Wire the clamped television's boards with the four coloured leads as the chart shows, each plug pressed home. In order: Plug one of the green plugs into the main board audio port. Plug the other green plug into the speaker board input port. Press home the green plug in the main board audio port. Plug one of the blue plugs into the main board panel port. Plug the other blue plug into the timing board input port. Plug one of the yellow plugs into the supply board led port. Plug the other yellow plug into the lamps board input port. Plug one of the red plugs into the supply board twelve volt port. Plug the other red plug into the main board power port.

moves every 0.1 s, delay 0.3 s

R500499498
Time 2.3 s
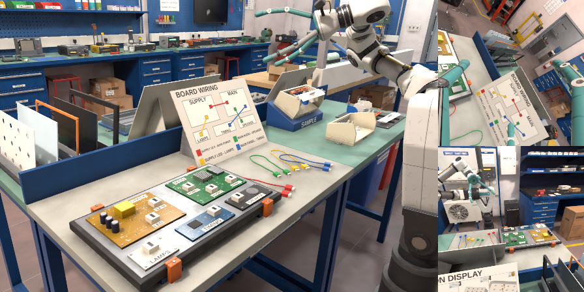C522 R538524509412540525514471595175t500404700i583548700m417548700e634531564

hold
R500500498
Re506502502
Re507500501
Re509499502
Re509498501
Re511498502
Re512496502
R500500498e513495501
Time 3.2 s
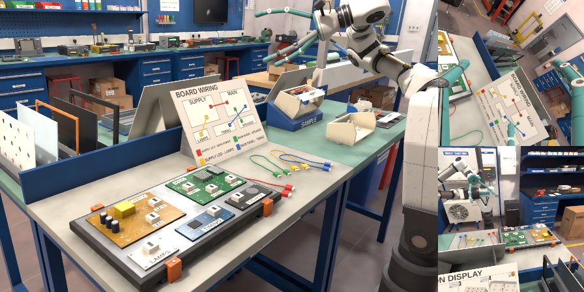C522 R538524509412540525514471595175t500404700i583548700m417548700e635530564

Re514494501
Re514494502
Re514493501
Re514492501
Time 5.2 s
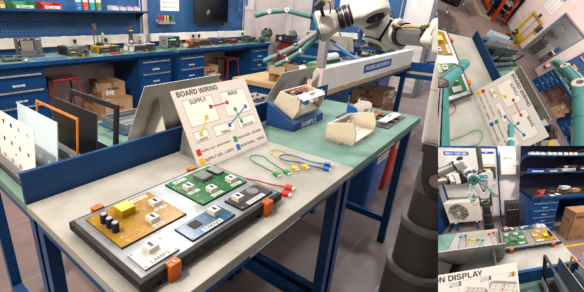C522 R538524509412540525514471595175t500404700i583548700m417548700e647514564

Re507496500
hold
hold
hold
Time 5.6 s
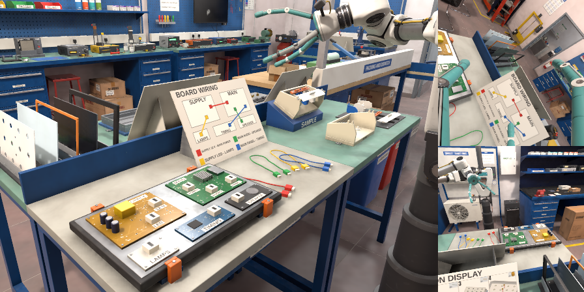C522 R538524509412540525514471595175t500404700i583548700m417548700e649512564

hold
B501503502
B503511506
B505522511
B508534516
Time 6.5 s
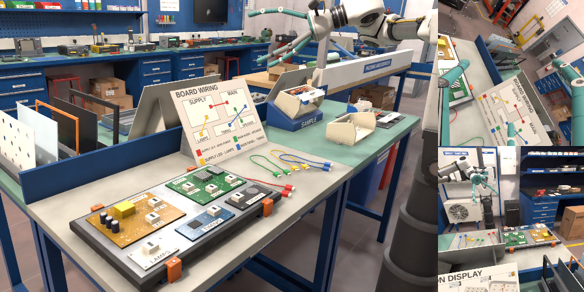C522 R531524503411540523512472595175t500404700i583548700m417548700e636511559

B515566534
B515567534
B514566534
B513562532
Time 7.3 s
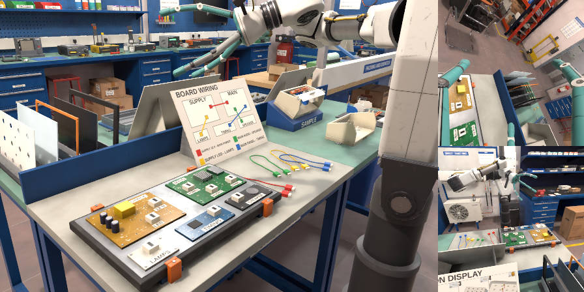C522 R477524446409540506494471596175t500404700i583548700m417548700e573511523

B504520510
B502509505
hold
hold
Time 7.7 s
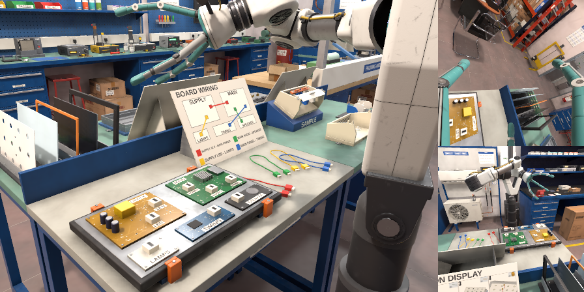C522 R460524425408540501488471595175t500404700i583548700m417548700e554511509

hold
hold
hold
hold
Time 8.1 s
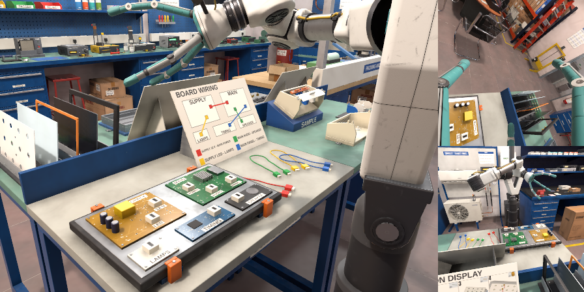C522 R459524423408540500487471595175t500404700i583548700m417548700e552511508

hold
hold
hold
hold
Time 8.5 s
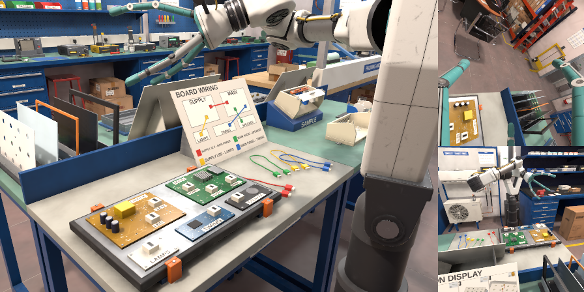C522 R459524423408540500487471595175t500404700i583548700m417548700e550511507

R501500499
R500504502498502498500
R498512510495506494500e507500503
R496524521491511489500e509498503
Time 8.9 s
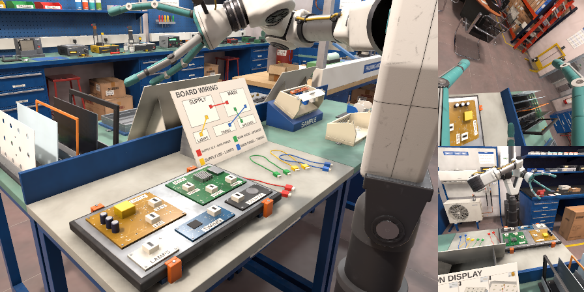C522 R459524423408540500487471595175t500404700i583548700m417548700e550511506

R496537533487517484500e513497506
R498549546483524479500e515497506
R503559557479532475500e517496508
R511567567476540472500e518496507
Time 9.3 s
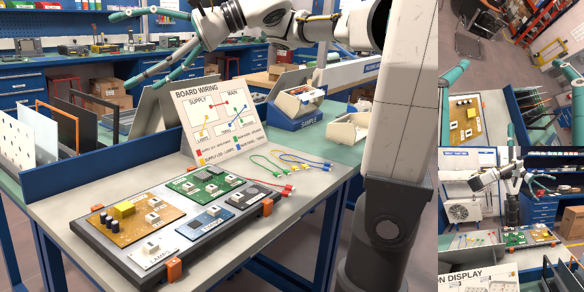C522 R459528426411545503491476597175t500404700i583548700m417548700e551511507

R522572575474548470500e522497509
R535574581473556469500e524495509
R548573584474564469500e525496509
R560568584476571469500e526494509
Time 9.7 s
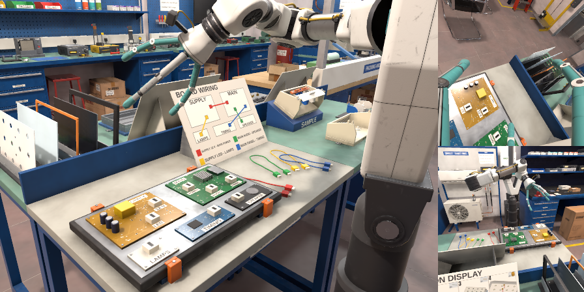C522 R460547445429568516519496598175t500404700i583548700m417548700e555510509

R570561581479577469500e526496508
R578551577482581470500e529495508
R582540571487584470500e528497507
R583530564491584471500e531495507
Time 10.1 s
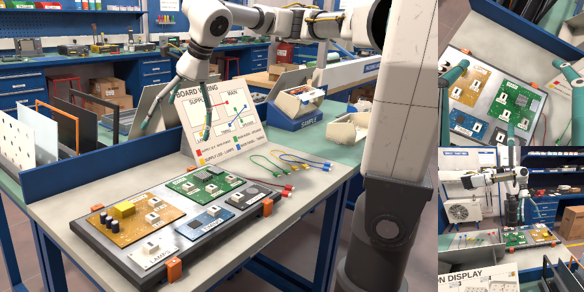C522 R476574473473593525577505563175t500404700i583548700m417548700e562509512

R581520557495583471500e530496506
R576511551498581471500e529497504
R571503547500577471500e526500504
R564498543502572472500e524500503
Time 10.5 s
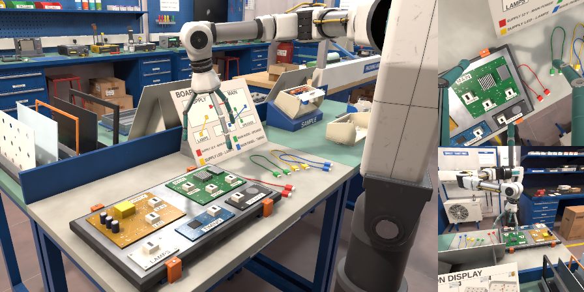C522 R505589496525597508595477478175t500404700i583548700m417548700e572507514

R557496539503566474500e524499502
R549492535503559476500e521498501
R543490531503552479500e519498501
R536490526503543481500
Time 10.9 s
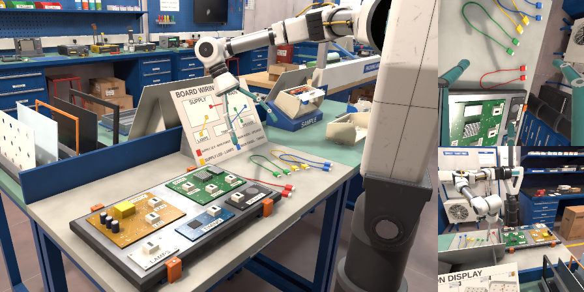C522 R530592511546584472532454417175t500404700i583548700m417548700e581506516

R529491522502535485500
R522492516502527488500
R515494511501518492500
R509495505501510495500
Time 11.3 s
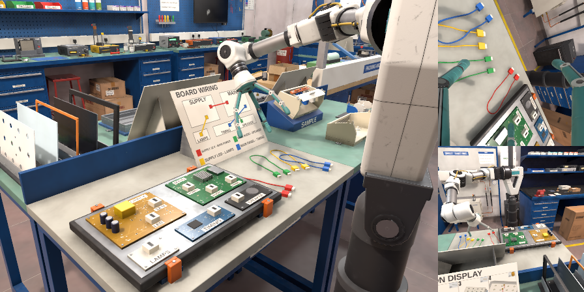C522 R544589521540574446466458416175t500404700i583548700m417548700e589505517

hold
hold
R501499498500500500500
hold
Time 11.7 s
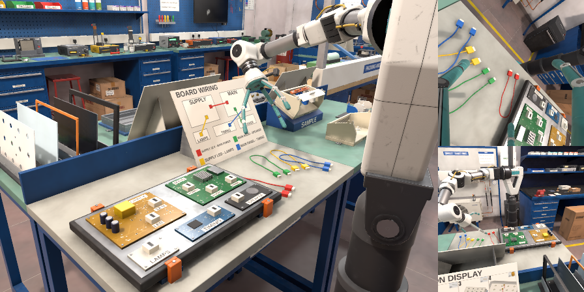C522 R549587525534571438441464427175t500404700i583548700m417548700e592506517

hold
R500498498
hold
R500497497
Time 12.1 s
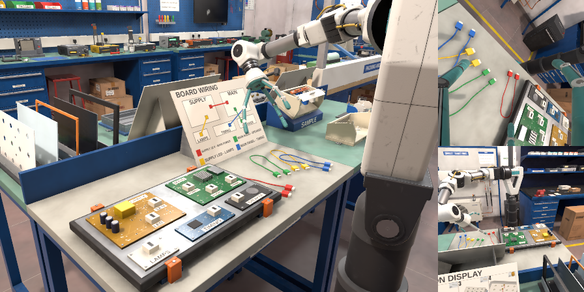C522 R550586526533571438440465428175t500404700i583548700m417548700e593506517

R500497496
R500497495
R501497496
hold
hold
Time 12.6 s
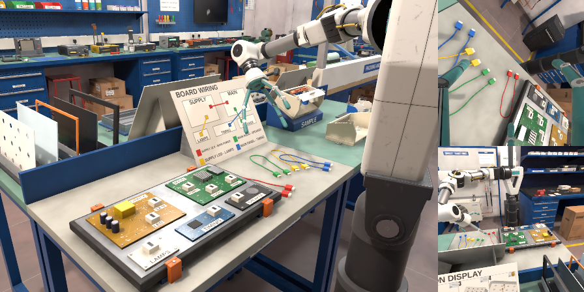C522 R550586525533571438440465428175t500404700i583548700m417548700e593506517

hold
R501504498t500505500i496498500m504498500
R501512497t500510500i491495500m509495500
R502526496t500512500i490494500m510494500e488508500
R502539495t500511500i491494500m509494500
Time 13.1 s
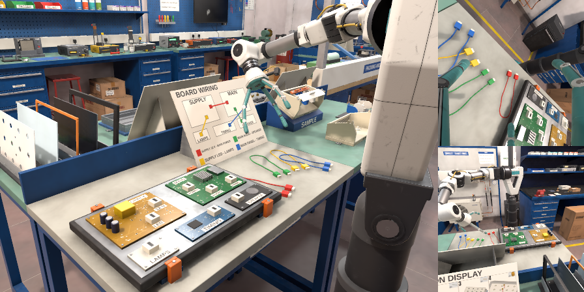C522 R550586525533571438440465428175t500404700i583548700m417548700e593506517

R503551494t500511500i490494500m510494500
R504559492t500511500i490495500m510495500
R505559491t500511500i490495500m510495500
R506555489t500511500i490495500m510495500
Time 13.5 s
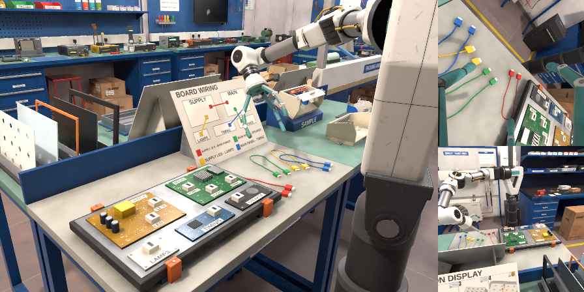C522 R550595524534570437440464428148t500420700i570540700m430540700e590509516

R507546488t500511500i490494500m510494500
R506536487t500511500i490494500m510494500
R506525489t500511500i490494500m510494500
R504516492t500511500i490494500m510494500
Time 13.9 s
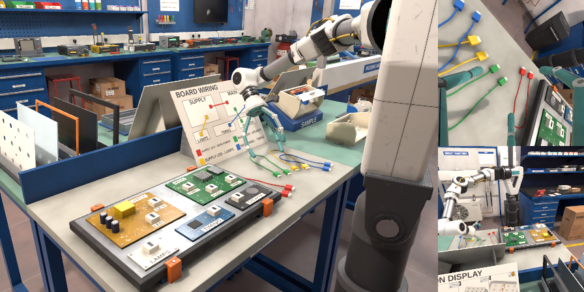C522 R551612522534570437440464428121t500433700i558534700m442534700e586516515

Rt500512500i490494500m510494500
Rt500512500i490494500m510494500
Rt500512500i490494500m510494500
Rt500512500i489494500m511494500
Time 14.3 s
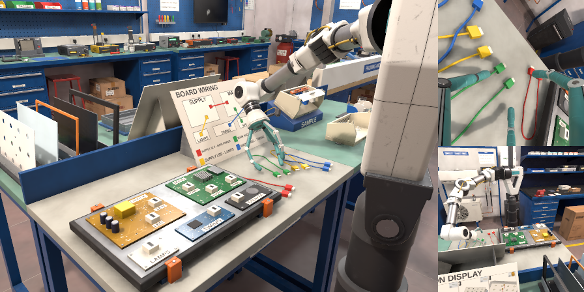C522 R553623519534570437440464428090t500449700i545526700m455526700e585521515

Rt500512500i489494500m511494500
Rt500513500i489494500m511494500
Rt500512500i489493500m511493500
Rt500506498i492495498m508495498
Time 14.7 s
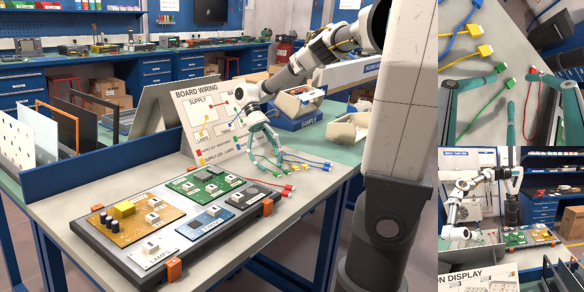C522 R553624519533571438440464428059t500465700i532518700m468518700e585521515

R501499498t500520493i475485490m525485490
Rt500503499i497498499m503498499
Rt500511497i487492495m513492495
Rt500490504i511507505m489507505
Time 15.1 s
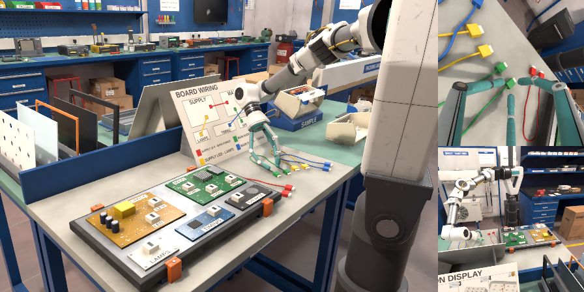C522 R553624519533571438440464428028t500480699i518510699m482510699e586521515

Rt500492503i509506504m491506504
hold
hold
R502500495
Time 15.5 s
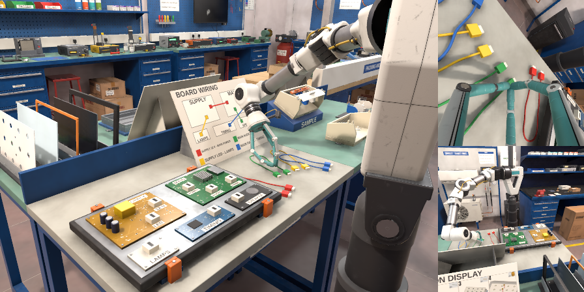C522 R553624519533571438440464428003t500490696i506503695m494503695e585521515

R502502492
R503504488
R504506486
R504508487
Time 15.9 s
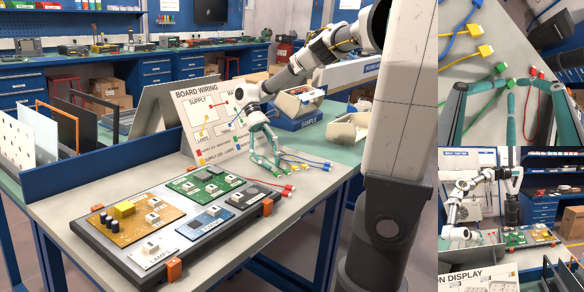C522 R553624519533571438440464428024t500481699i516509699m484509699e586521515

R504508489500501500500
R503507492
R502505494
hold
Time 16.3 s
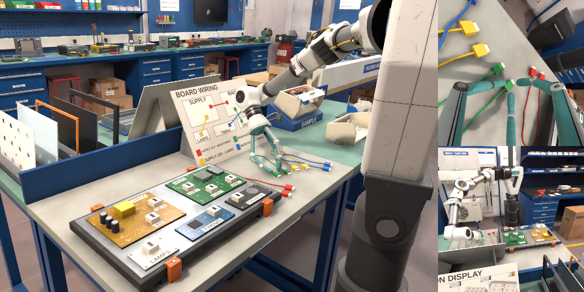C522 R554626515534571438440465428024t500481699i516509699m484509699e587521515

hold
hold
Rt500500501i499499500m501499500
Rt500503499i495497498m505497498
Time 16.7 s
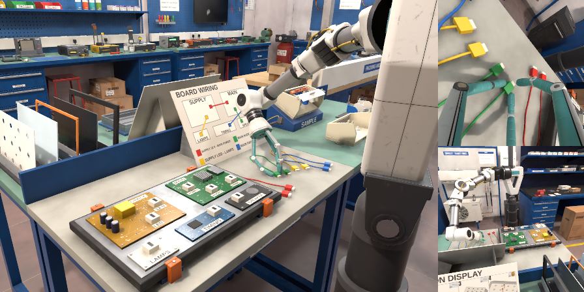C522 R555628514533571437440465428024t500482699i516509699m484510699e588522515

Rt500514495i481489492m519489492
Rt500523491i470483486m530482486
Rt500517494i482490493m520485491
Rt500512496i493496498m514485493
Ri496497499m514484493
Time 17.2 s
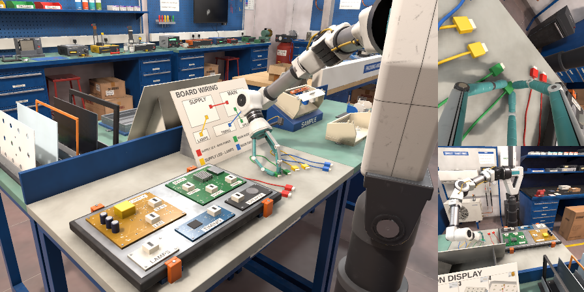C522 R555629513533571437440465428009t500486698i504503695m490510698e588522514

Rt500511497m513484493
Rt500509497i499499500m511485494
R501498498t500507498i501500501m508486495
R501497498t500506499i503502502m506487496
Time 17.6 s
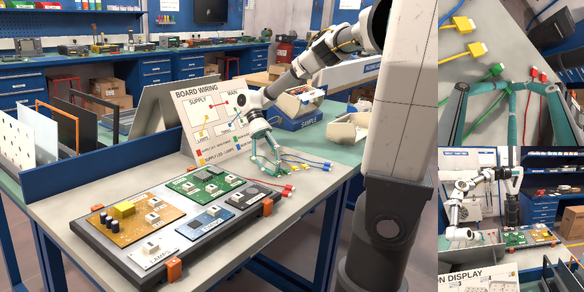C522 R555629513533570437440464429008t500487697i502502694m489510698e588522514

R501495498t500503500i506504503m503490498
R501493498t500502500i505503502m502494499
R500490498t500502499i504502501m501497499
R500488498m502497499
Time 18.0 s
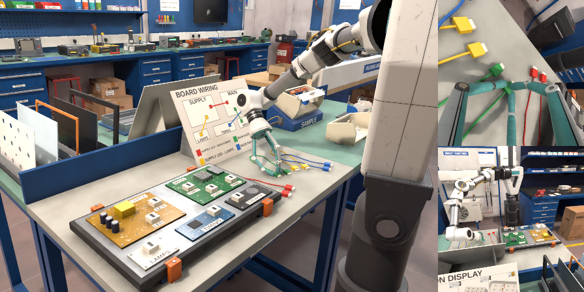C522 R555628513533571437440465428012t500484699i506504697m488507698e588522515

R500489498t500504499
Rm504496499
Rt500506498i497498499m505494498
Rt500505498
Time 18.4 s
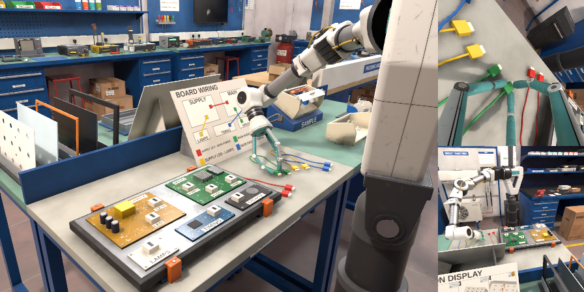C522 R555626513533571437440464428016t500483699i509506698m486507699e589521515

Rt500505499
Ri500500501m505495498
Rt500507498i497498499m508492497
R501496498501499500500t500512496i491495496m514489494
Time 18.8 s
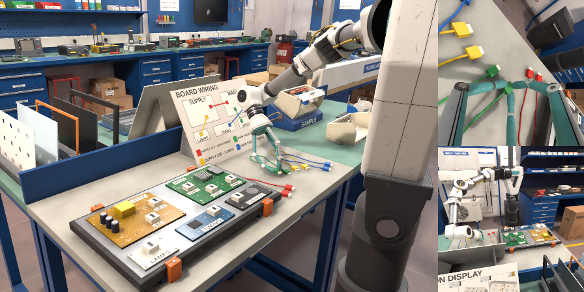C522 R555625513533571437440464428013t500485698i507504697m486508699e590520515

R502493498503499501500t500512496i491494496m515488494
R503488498504498502500t500513496i493496497m515486493
R504483497506497503500t500515495i493496497m518484492
R505477496508496505500t500519493i489494495m521481489
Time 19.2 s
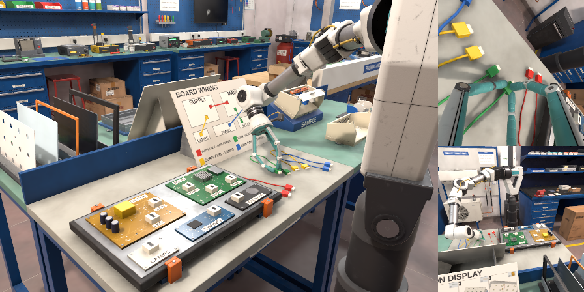C522 R555625513533571438440465428008t500486698i502501695m488509699e590520515

R505472495510496506500t500520493i487493494m523480488
R508466495512495507500
R511461494513494508500i489494495m523479488
R514455493515493509500
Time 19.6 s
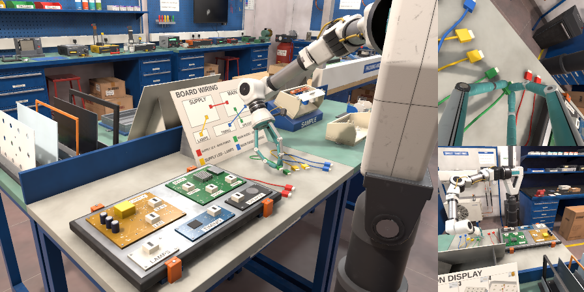C522 R556620513532576444444468424006t500486698i501500694m488508699e596515516

R517450491517492511500
R520445490519491513500
R523442489520490514500e576499467
R525439489520490516500m522478488e576507461
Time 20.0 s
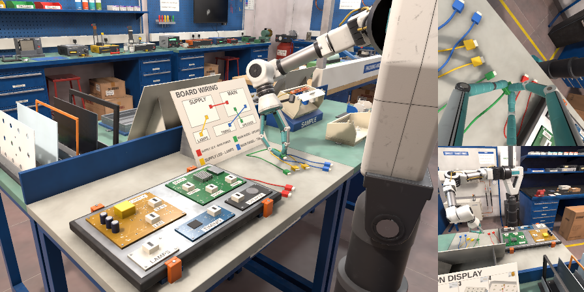C522 R559608513528587459452475416006t500486698i500500694m488508699e613507514

R526439488520490516500t500521492i487493494m524476486e574513455
R527439488520490517500t500524491i484491492m528474484e570517449
R527440488519489517500t500527489i481489490m531473481e565520445
R527440489519489518500t500528488i480489489m533472480e559524440
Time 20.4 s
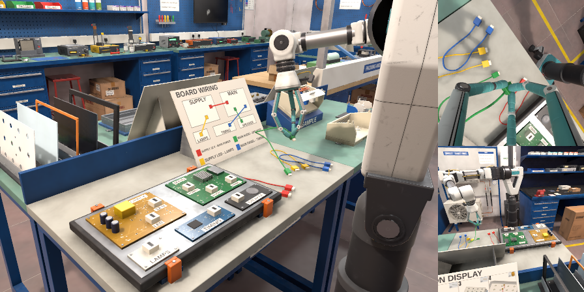C522 R565590512514597482465488407006t500486698i500500694m488508699e638506505

R526440489518489518500m533471480e554527437
R523441490517490519500e544529438
R519441491516490519500e535530442
R512441493515490518500e524529453
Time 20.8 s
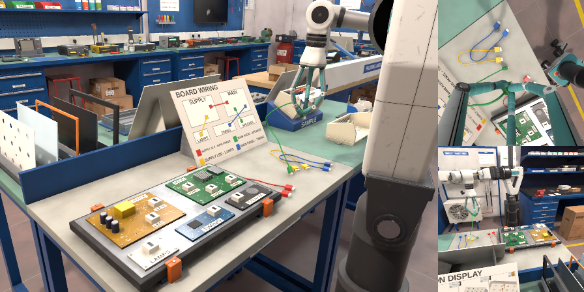C522 R573571510494600505478504403006t500487698i499500694m488508699e660512488

R504442493513490517500e514526467
R494444494512490516500t500528488i482490490m532470479e504520483
R484447495510490514500t500526490i485492493m529472482e498514499
R473450496509490513500e490506514
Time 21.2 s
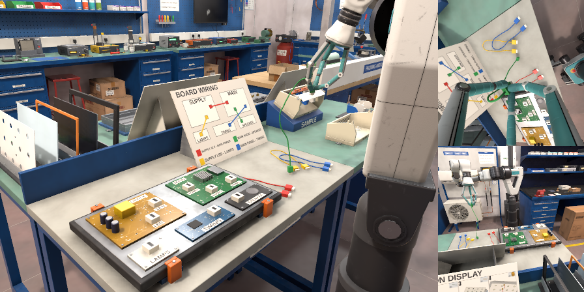C522 R578551509472594521487518402006t500487698i499500694m488508699e673521470

R461455497507490512500t499520493i492496497m522475487e485498526
R450460497505491511500m522475486e478490537
R440464497504491509500e473482545
R430469496503491507500t499521492i493497497e466474552
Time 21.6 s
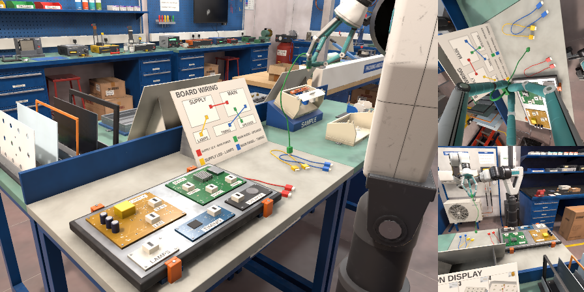C522 R572534508454585527494527404006t500486698i500500694m488508699e673526468

R422474495503491506500e459469554
R415480494502491505500e452465554
R412485493502492504500e448464551
R411491491502492504500t499524490i490495495m526472483e446465545
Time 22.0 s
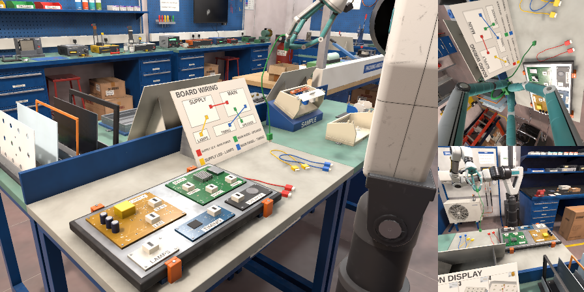C522 R552522507444579525501531405006t500486698i500500694m488507699e664520482

R411496490502492504500t499527489i487493494m530471481e444469539
R413500488502491505500t499530487i483491492m533469478
R415502487501491505500t499530487i484491492
R417503486501491505500t499529488i484492492
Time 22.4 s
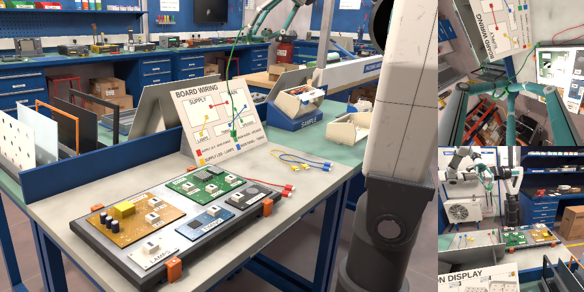C522 R523518505438576521509533406006t500486698i500500694m488507699e646507500

R418505486501492505500t499528488m532469479
R417506485501492505500e440484516
R417508485501492505500e439485512
R416509486501492505500e436486508
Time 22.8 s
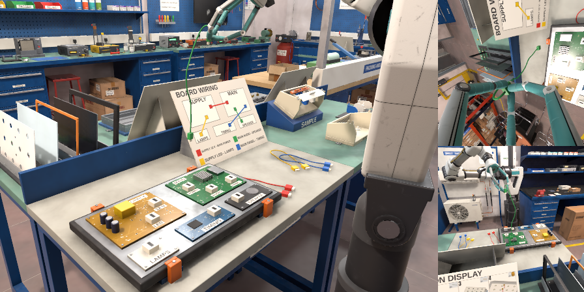C522 R494518500433573515517534408006t500487698i499500694m488507699e624498511

R418511487501492505500t499528488i485492493
R420514488501492505500
R426519489501493504500
R432525491501494504500
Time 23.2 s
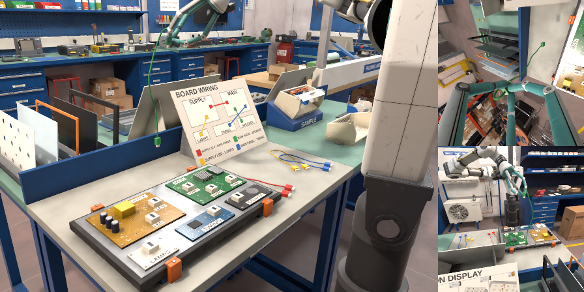C522 R466521495429570509524535410006t500486698i499500694m488507699e602492516

R441530492501494504500t499528488i486493493m532468478
R451535493501494503500
R463539493500493502500
R476542492500493501500e484517498
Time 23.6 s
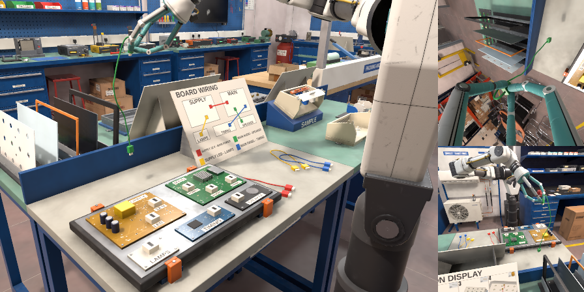C522 R442528491426568503530537412006t500486698i499500694m488507699e581491515

R490545490500492500500t499523491i493497497m525471483
R505547489501491499500t499519493i497499499m522475486
R518549488501489498500t499522492m524474485
R531550487501487497500t499522491m525474484
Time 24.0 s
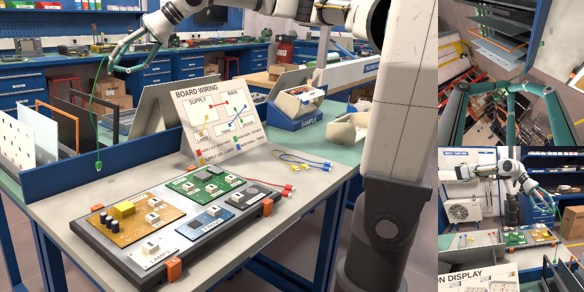C522 R429541488425567497536537415006t500486698i499500694m488507699e570496514

R542550486501486496500t499522492
R551548484501484495500
R558546482501482494500
R564543480502480493500
